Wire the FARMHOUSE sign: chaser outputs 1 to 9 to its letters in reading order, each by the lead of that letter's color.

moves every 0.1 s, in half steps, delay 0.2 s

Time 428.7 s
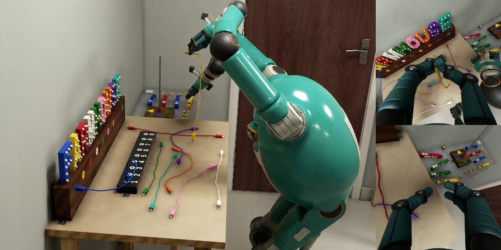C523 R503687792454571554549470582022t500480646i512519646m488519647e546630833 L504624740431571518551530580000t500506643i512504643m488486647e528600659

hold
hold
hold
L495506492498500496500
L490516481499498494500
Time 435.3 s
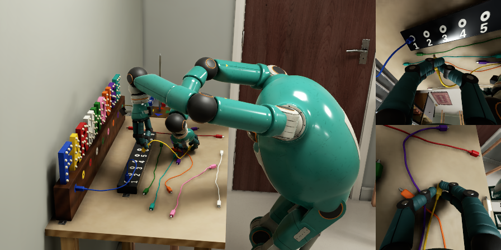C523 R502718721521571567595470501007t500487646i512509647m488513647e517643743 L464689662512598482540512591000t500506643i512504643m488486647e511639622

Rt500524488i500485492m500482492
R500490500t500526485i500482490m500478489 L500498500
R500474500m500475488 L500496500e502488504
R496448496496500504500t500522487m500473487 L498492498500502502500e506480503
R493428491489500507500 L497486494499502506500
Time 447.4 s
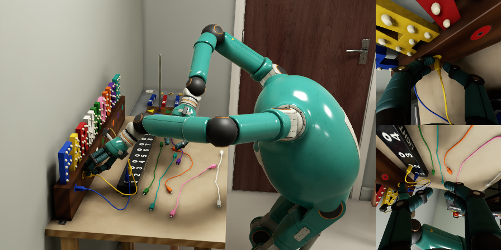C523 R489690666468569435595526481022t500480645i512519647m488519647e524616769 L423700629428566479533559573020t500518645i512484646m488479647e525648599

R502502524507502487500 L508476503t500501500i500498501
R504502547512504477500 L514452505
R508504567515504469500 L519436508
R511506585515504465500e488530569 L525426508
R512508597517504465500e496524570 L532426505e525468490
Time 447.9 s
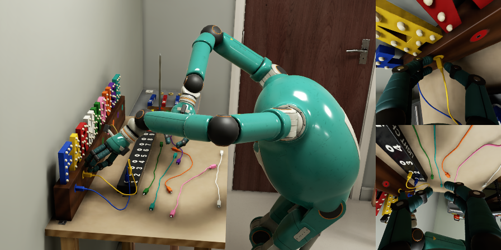C523 R489690671474575440596518480022t500480645i512519647m488519647e522618774 L425695629428566479533559573022t500520645i512481647m488480647e527646598

R513506600519506466500e500522566 L548436500
R513506600521506466500e505516559 L563450495
R511508599521506468500e508512549 L575470490
R511508601523506470500e510508545 L577482489
R511508601525508470500e511506539 L559490489
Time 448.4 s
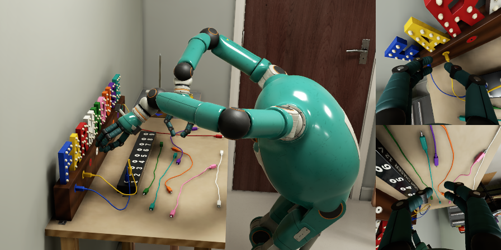C523 R493692697497589454597491476022t500480645i512519647m488519647e521625792 L436677630428566479533560573022t500520645i512481647m488480647e535640594

R511508599525508470500e511504533 L537494493
R511510599525508470500e510506529 L516500497
R509508601526508472500e508506525 L504500500
R509508601528508472500e510500521 L500500500
R511510601528508472500
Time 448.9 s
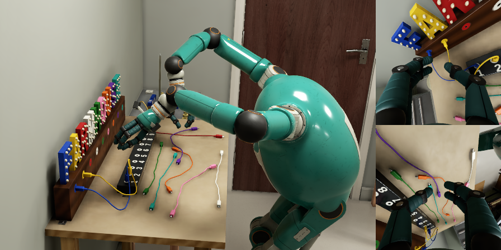C523 R497694724520594473589471465022t500480645i512519647m488519647e524626803 L450675628428566479533560573022t500520645i512481647m488480647e545639588

R511508599528508474500
R511510599530506477500e505506514
R511510599532506477500e505502510
R512512595532506479500e501506508
R509522585532506479500e492514499
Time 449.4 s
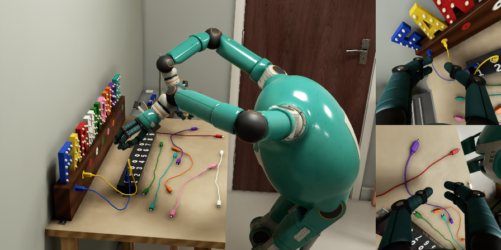C523 R500697752541591495578462450022t500480645i512519647m488519647e526628809 L450675628428566479534559573022t500520645i512481647m488480647e545639588

R508534569532506479500e483520488
R504550543534504481500e471526469
R502558522534504483500e460536454
R499548506527504486500e466534457
R500530500519502490500e475524464
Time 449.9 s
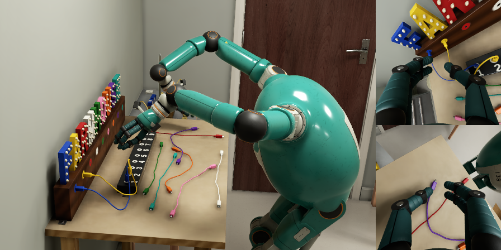C523 R503704773558579517567465434022t500480645i512519647m488519647e523632807 L450674628428566479533560573022t500520645i512481647m488480647e545639588

R500514500510500495500
hold
hold
hold
hold
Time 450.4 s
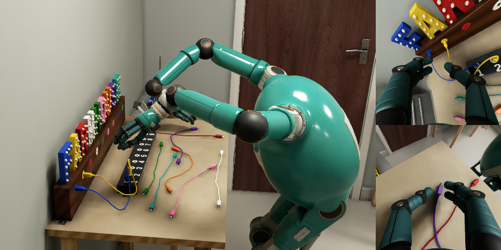C523 R503711774565571528563470428022t500480645i512519647m488519647e518638800 L450674628428566479533559573022t500520645i512481647m488480647e545639588

hold
hold
R502498500
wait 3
R504512498
R510522497
R510528497
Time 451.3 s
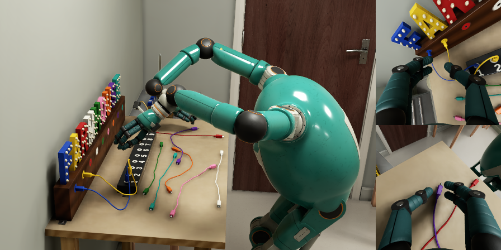C523 R503711774565571528563470428022t500480645i512519647m488519647e518637800 L450675628428566479533559573022t500520645i512481647m488480647e545639588

R506528497
R504522496
R502516498
hold
R500504500
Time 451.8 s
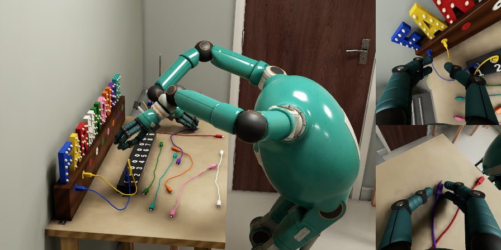C523 R505718773565571528563470428022t500480645i512519647m488519647e517641800 L450675628428566479533559573022t500520645i512481647m488480647e545639588

Rt500499501
Rt500498501
Rt500502501i500496500m500496500
R502502500t500504501i500495500m500495500
R504502500i500495500m500495500
Rt500505500i500495500m500495500
Rt500505500i500495500m500495500
Rt500505500i500495500m500495500
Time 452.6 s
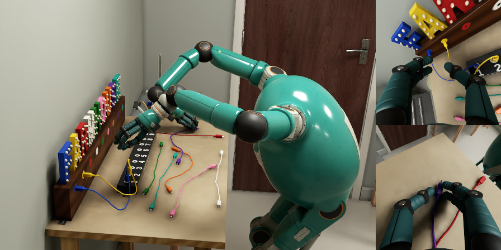C523 R505718773565571528563470428013t500485646i512515647m488515647e517641801 L450675628428566479534559573022t500520645i512481647m488480647e545639588

Rt500500499i500494500m500499500
Rt500499500i500494500
Rt500501499i500497499m500498499
Rt500514495i500492496m500489496
Rt500525487i500485491m500481491
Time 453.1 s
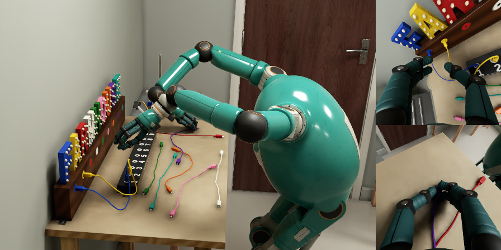C523 R506718773565571528563470428006t500487646i512508647m488513647e517641801 L450675628428566479533559573022t500520645i512481647m488480647e545639588

Rt500531481i500480488m500474486
R500494500t500527483m500472485
R500486500t500525484i500487492m500470484
R503474494500504502500t500524485i500488493
R507466485500510502500e508476501
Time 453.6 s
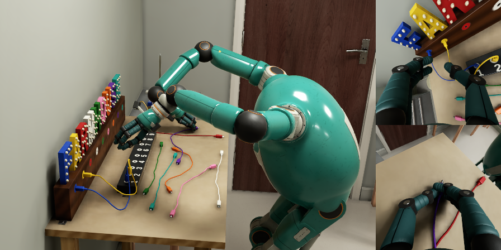C523 R506718773565571528563470428000t500494643i512498642m488514647e517641801 L450675628428566479533559573022t500520645i512481647m488480647e545639588

R517468465500520502500e510474501
R525476446500528504500e510478503
R534486427500534504500e506484499
R540490413498534502500e503484490
R544494407498534500500e499498494
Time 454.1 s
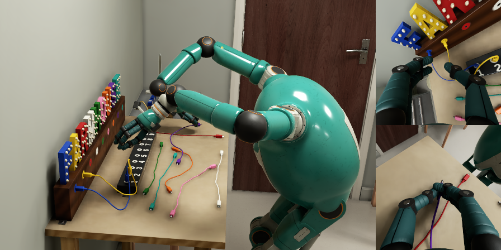C523 R509711766566572519554471421000t500494643i512498642m488514647e519635801 L450675628428566479533559573022t500520645i512481647m488480647e545639588

R544492407500536500500e498508504
R539502421500536498500e497524516
R530514436498536498500e496534522
R520534460498536496500e497544530
R510542479498534496500e501540532
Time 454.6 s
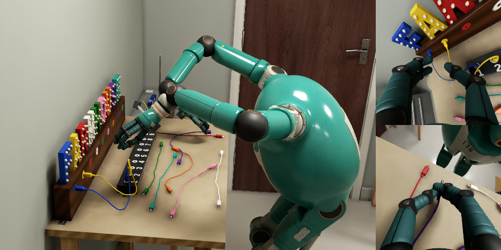C523 R520709742568573497526472408000t500494643i512498642m488514647e519636801 L450674628428566479533559573022t500520645i512481647m488480647e545639588

R505538494498528496500t500523486m500469483e503534530
R502526500498520498500e504524526
Re503514516
R500504500
R498500500500500500500
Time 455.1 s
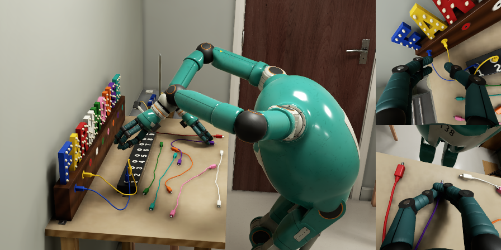C523 R523717736567571477499470405000t500494643i512498642m488514647e519645808 L450674628428566479533559573022t500520645i512481647m488480647e545639588

hold
R500500500t500518490i500491495m500476488
Rt500506497i500497498m500491497
R500498500t500499500i500501500m500501500
Rt500498500i500502500m500502500
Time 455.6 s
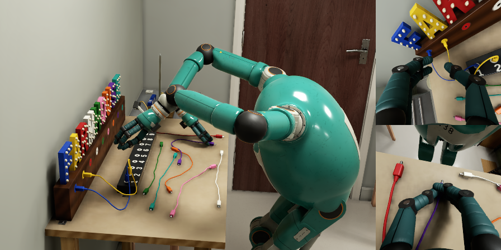C523 R523718736567571476498470405000t500494644i512498642m488514647e519646809 L450674628428566479533559573022t500520645i512481647m488480647e545639588

R500500500t500498500i500503500m500503500
Rt500497500i500504500m500503500
R500498500t500492501i500514503m500507499
R498482504t500492501i500515504m500505499
R495464508t500493501i500513503m500501499
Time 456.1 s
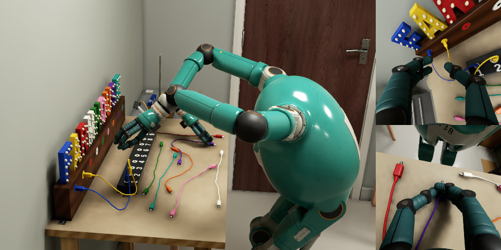C523 R523718736567571476498470405002t500490644i512501642m488517648e519646809 L450675628428566479533559573022t500520645i512481647m488480647e545639588

R495456510i500508502m500498500
R495460510t500498500
R495474506i500503501
Rt500499500
hold
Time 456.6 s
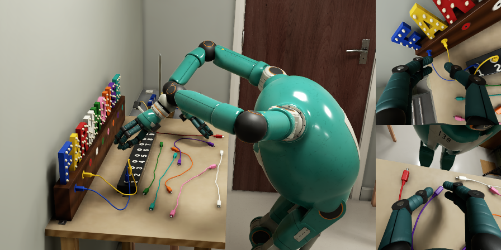C523 R522710738566571476498470405021t500481645i512517646m488520647e521642811 L450674628428566479533559573022t500520645i512481647m488480647e545639588

hold
R505500512500498500500e504492502 L499498506502500500500
R512498525500494500500 L501494512
R522492546500492500500 L500488526504500500500
R529492565500490500500 L500484544506502501500
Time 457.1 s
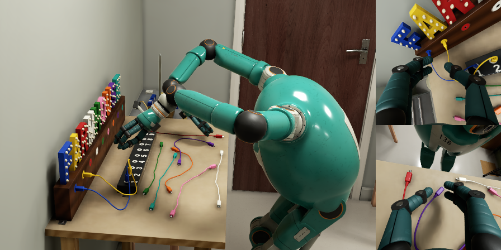C523 R522708740567571477499470405022t500480645i512519647m488519647e522641811 L449674628428566479533559574022t500520645i512481647m488480647e545639588

R530494571500488500500 L500478566508502499500
R529500565500488500500e531494537 L501476580508504499500
R520512544500488500500 L500476590510504499500
R512520525500488500500 L500476596510502501500
R505518510500490498500 L500480598510502499500e452478550
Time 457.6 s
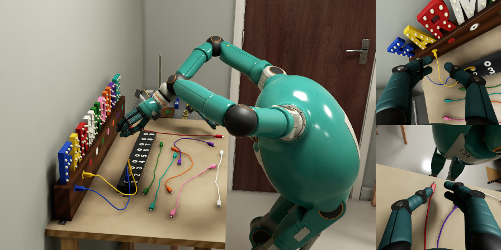C523 R529707756568571484509470405022t500480645i512519647m488519647e530640822 L450669644428568485535554576022t500520645i512481647m488480647e538637593

R500512502500492498500 L501484600510504499500
R500506500 L501490600510504499500
R500502498 L502494597508504501500
L501498580508502501500
L499498558506502501500
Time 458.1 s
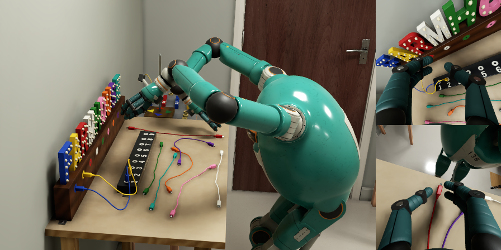C523 R531711758570570488515470406022t500480645i512519647m488519647e529642822 L450665671428569493538547580022t500520645i512481647m488480647e525632606

L500500528
R500500500
L500500500
hold
R500502500
R502512496
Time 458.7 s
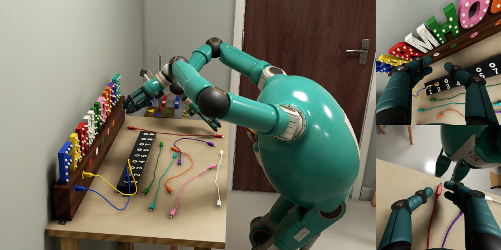C523 R530711758570571488515470406022t500480645i512519647m488519647e529642822 L450665682428569496539544581022t500520645i512481647m488480647e519631614

R505522492
R505528492
R505528494
R502522496500498502500
R502516498e495502494
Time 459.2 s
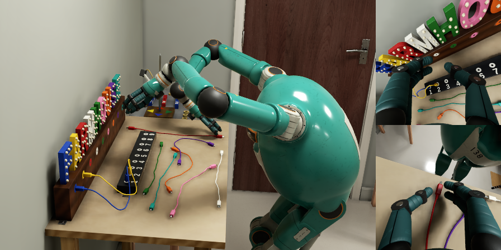C523 R531716757570570488515470406022t500480645i512519647m488519647e528644821 L450665681428569496539544581022t500520645i512481647m488480647e519632614

R500508498500500500500e497496494
hold
R500504500 L500502500
hold
Rt500502501i500496500m500495500
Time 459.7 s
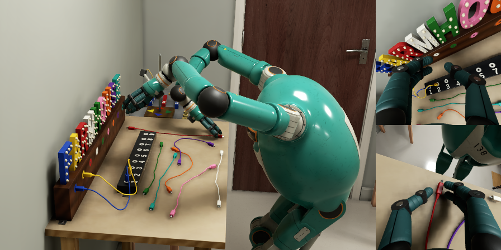C523 R532718757570571489516470406021t500481645i512519647m488519647e527644820 L450665682428569496539544581022t500520645i512481647m488480647e519631614

R502502498t500503501i500495500m500494500
R504502498t500504501i500495500m500494500
Rt500504501i500495500m500494500
Rt500505500i500495500m500494500
Rt500505500i500495500m500494500
Rt500501500i500495500m500499499
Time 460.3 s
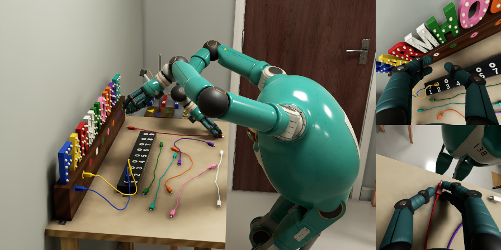C523 R532718756570571489516470406011t500486646i512514647m488513647e527644820 L450665681428569496539544581022t500520645i512481647m488480647e519631614

Ri500495500
Rt500502499i500497500m500496499
Rt500513494i500492496m500487495
Rt500524487i500484491m500478490
Rt500527485i500483490m500475488 L500500502
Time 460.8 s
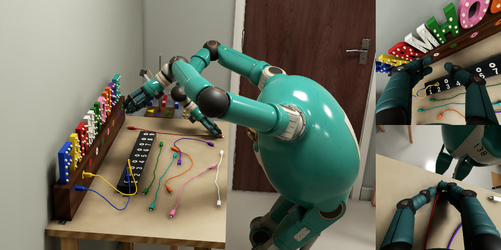C523 R532718756570571489516470406005t500487646i512507647m488512647e527644820 L450665681428569496539544581022t500520645i512481647m488480647e519631614

R500492500t500519490i500492495m500478490 L499504510502500498500
R500484500t500511495i500499499m500481492 L498508522
R500470500498498504500t500510496m500481492 L498518544502500500500
R500460502493496507500i500499500 L496524564504502500500e472500550
R496464504489492515500 L497530582e467502561
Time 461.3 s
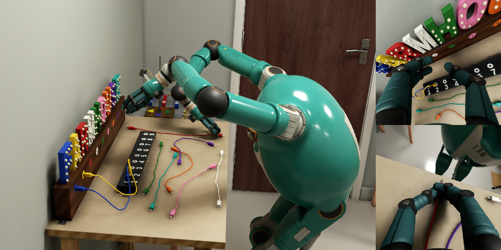C523 R532717756570571489515470406000t500492644i512499642m488513648e527644821 L450665684429570497539543581022t500520645i512481647m488480647e518631616

R494472503482488523500 L496532592504502500500e464506573
R492482505480484526500 L496538596504502500500
R489490507482484527500 L496536596504502500500
R489494509484484527500 L496536596504502500500
R489494507483484529500 L496536596504502498500
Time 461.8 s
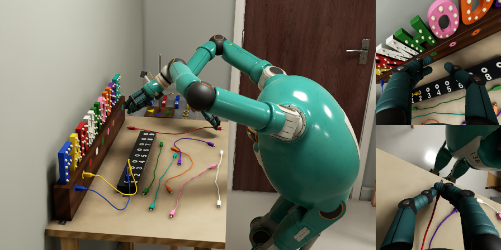C523 R531709757559580485529462412000t500491645i512500643m488513648e534639826 L449674705429570500540541582022t500520645i512481647m488480647e509633633

R489492507483482529500e532488523 L496536596504502498500
R489492507485482529500 L496536598504502500500
R489494509485482529500 L496536596504502500500
R489494509487482529500 L496536596506502501500
R489494507489480529500 L494534594
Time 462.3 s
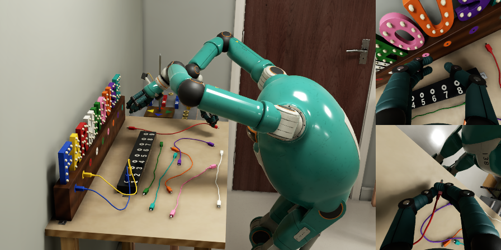C523 R527707759539590481553461425000t500491645i512500643m488513648e542637833 L448683731429571503541538583022t500520645i512481647m488480647e503639656

R490494505489480529500 L496536594504502500500
R489494507491480529500 L496536594504502500500
R489494509491480529500 L496538592504502500500
R489494509493480530500 L497542580504502500500
R489494507495480530500 L496550566504502500500
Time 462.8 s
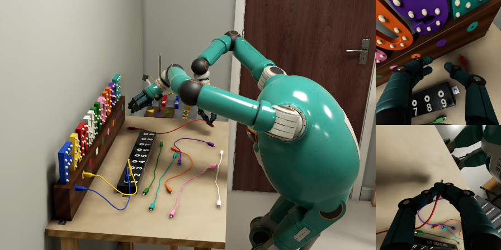C523 R524706761518596476575471440000t500491645i512500643m488513648e551637839 L446693757430571507542534584022t500520645i512481647m488480647e504647681

R490494505495480530500 L496558542506502501500
R489494507497480530500 L498562522
R491494507499480530500t500510495m500481491 L499548508
R494496505499482530500e533494511 L500530502502500500500
R494498501500486524500e528476502 L502512500
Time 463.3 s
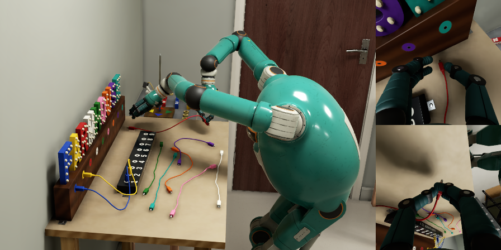C523 R520704763495596473590492457000t500491645i512500643m488513648e559638843 L445707772430571510543531585022t500520645i512481647m488480647e509658696

R496498502501488516500e523464494 L502504500
R500500502501494508500e516472495
R500500502500498504500
hold
hold
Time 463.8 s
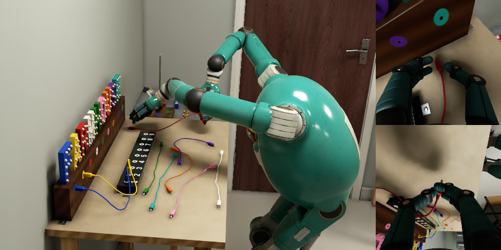C523 R518703764481594472594510468000t500491645i512500643m488512648e566632844 L446711772430571511543530585022t500520645i512481647m488480647e509660696

L496512498
L494524495
L494530495
L494528495
L496524498
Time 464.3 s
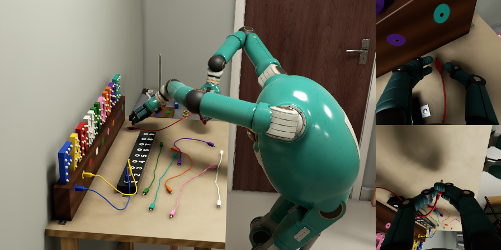C523 R518703764480594472594510469000t500491645i512500643m488512648e566633844 L445714772430571511543530585022t500520645i512481647m488480647e509661696

L498518498
L500508500
hold
Rt500510496i500498499m500480491
Lt500501501
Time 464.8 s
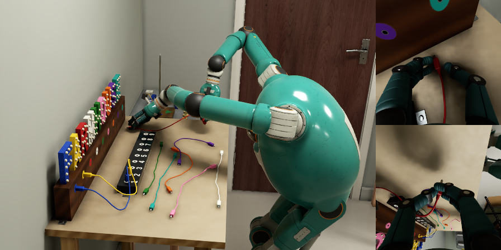C523 R519703764480594472594510469000t500491645i512500643m488512648e566632844 L444718772430570511543530585022t500519645i512481647m488480647e509664696

Lt500498501i500505500m500504500
L496502498t500497501i500506500m500505500
L494502497t500496501i500506500m500505500
Lt500495500i500506500m500505500
Lt500495500i500506500m500505500
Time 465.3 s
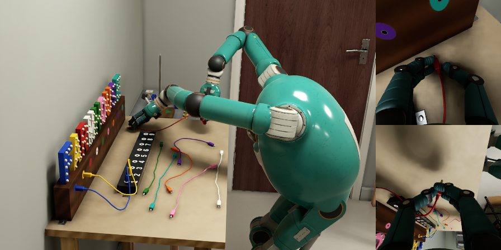C523 R519703764481594472594510469000t500491645i512499643m488512648e566633844 L444718772430571511543530585015t500517645i512485647m488484647e509664696

L500502500t500495500i500506500m500505500
Lt500499500i500506500m500503500
Lt500494498i500505498m500505498
Lt500483491i500512493m500515493
Lt500473483i500519488m500523488
